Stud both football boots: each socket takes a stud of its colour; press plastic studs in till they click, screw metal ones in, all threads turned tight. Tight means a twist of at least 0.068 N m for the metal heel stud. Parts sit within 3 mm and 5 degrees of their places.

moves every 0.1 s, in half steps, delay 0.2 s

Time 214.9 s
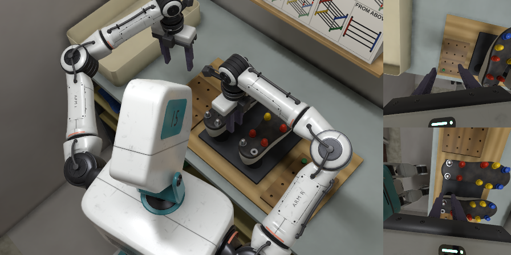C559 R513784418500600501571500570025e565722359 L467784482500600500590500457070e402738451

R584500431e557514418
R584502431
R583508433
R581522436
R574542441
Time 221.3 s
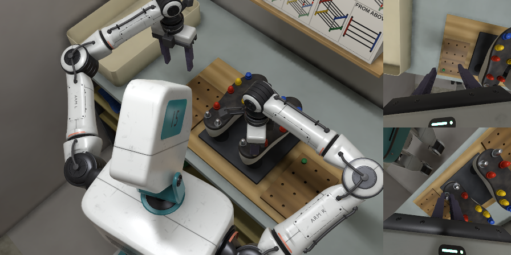C559 R522791405500600500490500599016e575732352 L467784482500600500590500457070e402738451

R500500500500390500500
R498500499500390500500
R500502500500390500500e503520506
R500500500500390500500
R500500500500392500500e502514504
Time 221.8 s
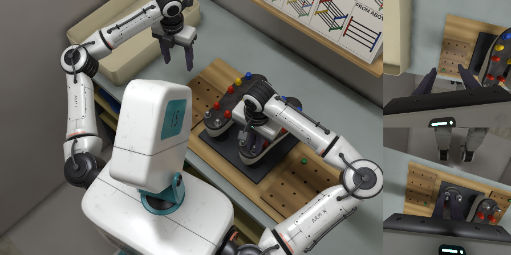C559 R522791405500600500410500543016e576737355 L467784482500600500590500457070e402738451

R500500500500394500500
R500500500500408500500
R500500500500428500500
R500504500500458500500
R501508498
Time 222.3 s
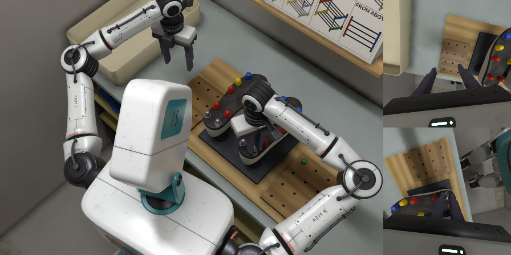C559 R522791405500600500412500453016e576742356 L467784482500600500590500457070e402738451

R501510498
R500510500
R500510500
R500510500
R500508500
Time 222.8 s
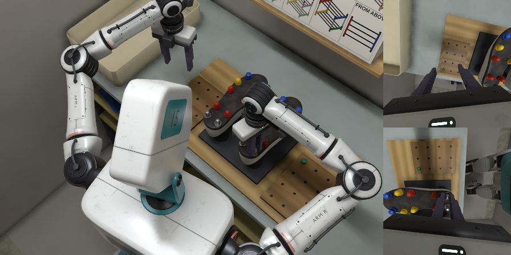C559 R522793405500600500418500443016e576744356 L467784482500600500590500457070e402738451

R500506500500504500500e503496495
R500508500500528500500e500490496
R500508500500558500500
R500508500500584500500
R500508500500602500500
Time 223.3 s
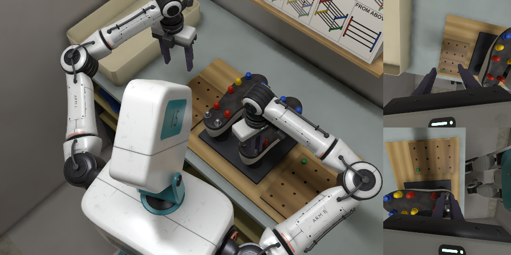C559 R522793405500600500411500455016e576742356 L466784482500600500590500457070e402738451

R500508500500610500500e499482495
R500506500500610500500
R500506500500612500500
R500506500500612500500e499484495
R500506500500612500500
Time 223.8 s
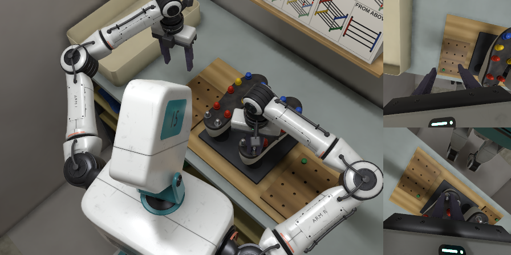C559 R522793405500600500411500546016e576738354 L466784482500600500590500457070e402738451

R500506500500612500500
R500506500500612500500e497480494
R500506500500612500500
R500506500500610500500e495478493
R500506500500610500500
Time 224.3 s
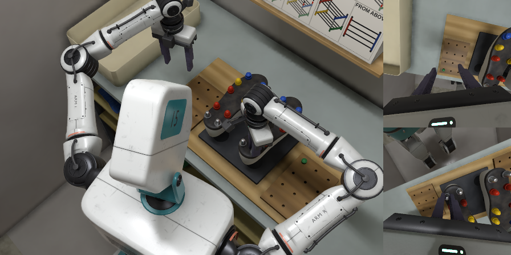C559 R522793405500600500495500600016e576733352 L467784482500600500590500457070e402738451

R500506500500612500500
R500506500500612500500e495478493
R500506500500612500500
R500504500500612500500e492474493
R500504500500612500500
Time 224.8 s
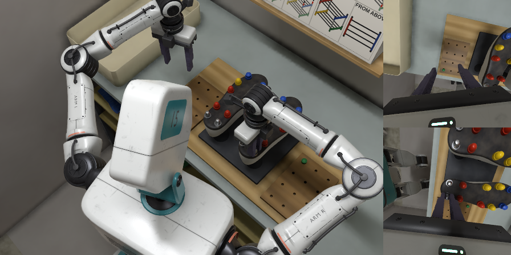C559 R522793405500600500583500556016e574727351 L466784482500600500590500457070e402738451

R500502500500612500500
R500502500500610500500e489474491
R500500500500610500500
R500500500500610500500e487470490
R500498500500610500500
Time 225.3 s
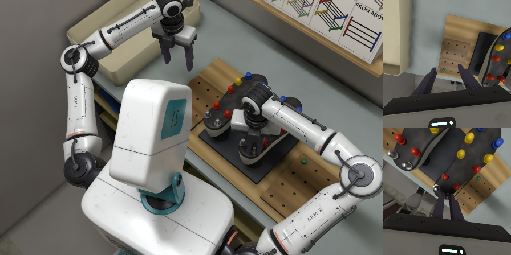C559 R522793405500600500590500457016e571720349 L466784482499600500590500457070e402738451

R500498500500610500500
R500498500500610500500e483468490
R500496500500610500500
R500496500500608500500
R500496500500592500500e480472491
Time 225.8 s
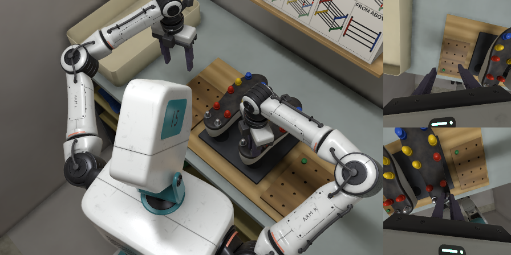C559 R522793405500600500509500400016e567712346 L467784482500600500590500457070e402738451

R500496500500572500500
R500496500500542500500
hold
hold
R500496500500500500510
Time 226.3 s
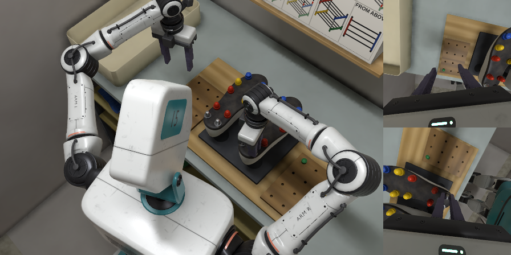C559 R522794405500600500447500415016e564708345 L467784482500600500590500457070e402738451

R500496500500500500508
hold
hold
R500502500500496500500
R500502500500472500500
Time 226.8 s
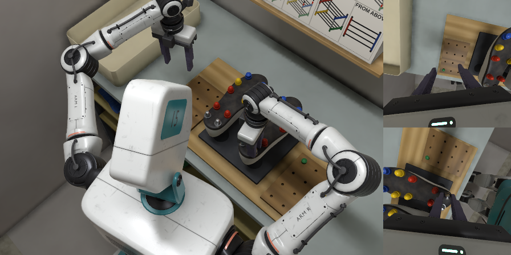C559 R522793405500600500447500415024e564708345 L467784482500600500590500457070e402738451

R498502499500442500500
R501500498500416500500e518522506
R501500498500400500500
R500502500500392500500
R500502500500390500500e516530509
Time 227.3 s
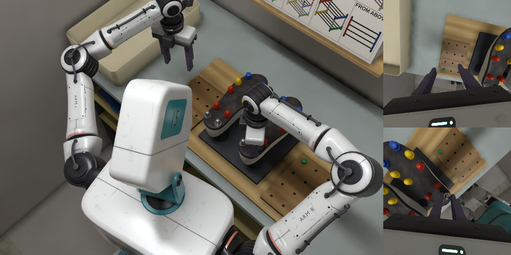C559 R522793405500600500503500400024e568712346 L467784482500600500590500457070e402738451

R502500501500390500500
R500500500500390500500
R500500500500390500500e511524509
R500502500500390500500
R500500500501390498500
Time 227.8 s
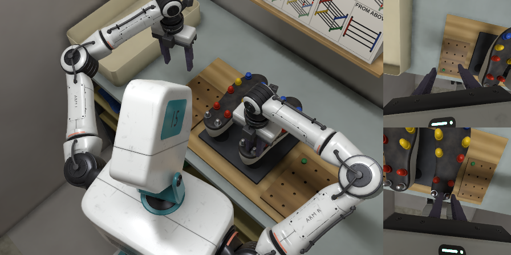C559 R522793405500600500588500452024e572721348 L467784482500600500590500457070e402738451

R500500500501390498500e507522508
R500500500500390500500
R500500500498390499500
R500502500500390500500e505520507
R498502499500390500500
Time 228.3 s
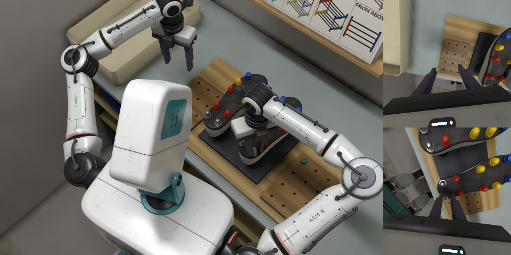C559 R522793405500600500586500550024e574728351 L467784482500600500590500457070e402738451

R500500500501390498500
R500500500500390500500e505522507
R500500500500390500500
R500500500500390500500e504518505
R500502500500390500500
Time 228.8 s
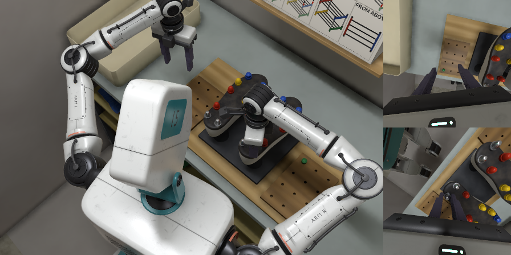C559 R522793405500600500501500600024e576733353 L467784482500600500590500457070e402738451

R499500502500390500500
R500500500500390500500e501516505
R500500500500390500500
R500500500500390500500
R500502500500390500500e501516505
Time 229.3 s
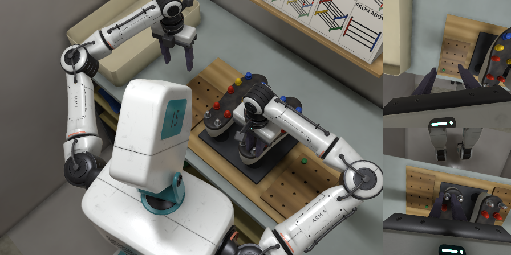C559 R522793405500600500415500552024e576739354 L466784482500600500590500457070e402738451

R500502500500390500500
R500500500500394500500
R500500500502408501500e501512503
R500500500500428500500
R500500500500458500500
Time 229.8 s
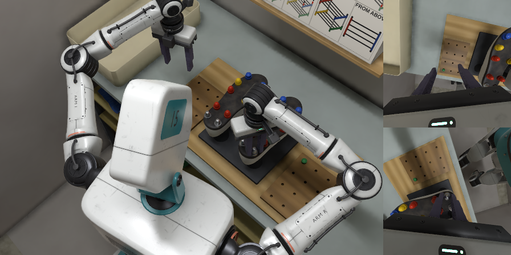C559 R522793405500600500409500458024e576743356 L467784482500600500590500457070e402738451

R500500500
hold
R500500500500500500476
R500500500
hold
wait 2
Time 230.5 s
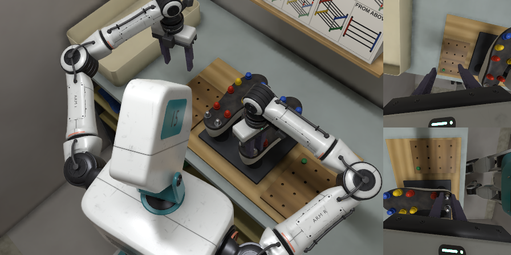C559 R522793405500600500419500442024e576744356 L467784482500600500590500457070e402738451

hold
hold
hold
R500500500500530500500
R500500500500560500500
R500500500500584500500e501486494
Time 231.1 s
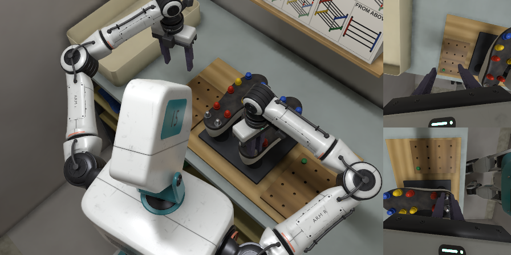C559 R522793405500600500414500449016e576744356 L467784482500600500590500457070e402738451

R500500500500600500500
R500500500500608500500e500480493
R500500500500610500500
R500500500500610500500
R500500500500610500500e497478494
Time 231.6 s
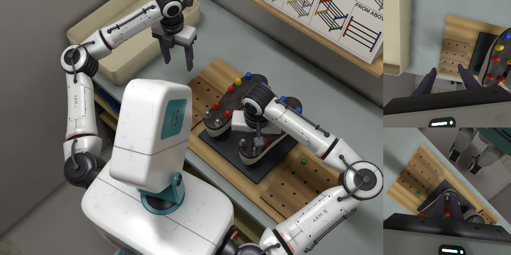C559 R522793405500600500407500538016e576739355 L466784482500600500590500457070e402738451

R500500500500610500500
R500500500500610500500
R500500500500610500500e497480494
R500500500500610500500
R500500500500610500500
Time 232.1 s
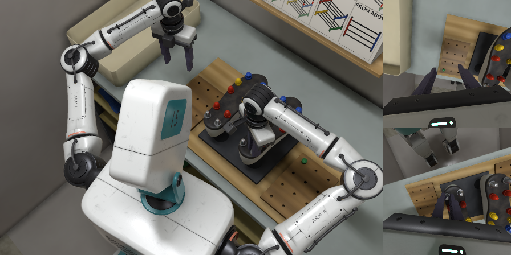C559 R522794405500600500485500599016e576734353 L467784482500600500590500457070e402738451

R500500500500610500500e495476493
R500500500500610500500
R500500500500610500500
R500500500500610500500e492476493
R500500500500610500500
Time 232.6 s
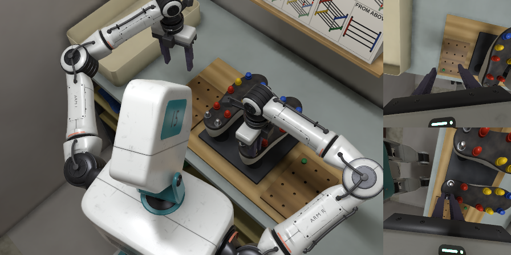C559 R522794405500600500577500564016e575729351 L467784482500600500590500457070e402738451

R500500500500610500500
R500500500500610500500e491474492
R500500500500610500500
R500500500500610500500
R500500500500610500500e489472491
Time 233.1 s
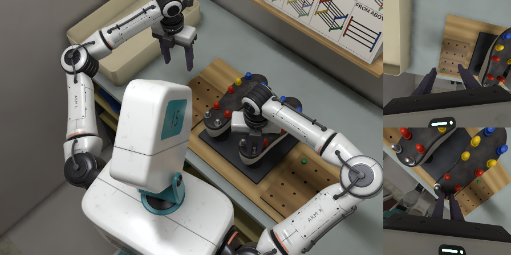C559 R522794405500600500594500467016e572722349 L467784482500600500590500457070e402738451

R500500500500610500500
R500500500500610500500
R500500500500610500500e484470491
R500500500500610500500
R500500500500608500500
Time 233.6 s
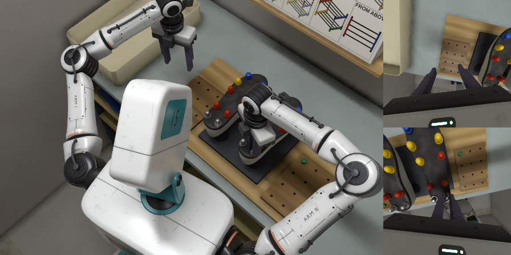C559 R522794405500600500520500402016e569715347 L467784482500600500590500457070e402738451

R500500500500592500500e482472492
R500500500500572500510
R500500500500542500508
hold
hold
